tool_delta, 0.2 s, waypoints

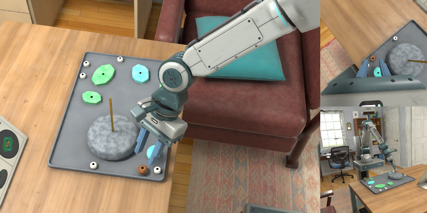R 4 800 487, -27 92 -29, -74 0 68, 32. Camera 1747, 3 79 61, 100 -4 0

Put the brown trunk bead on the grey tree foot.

R502497525500500500500
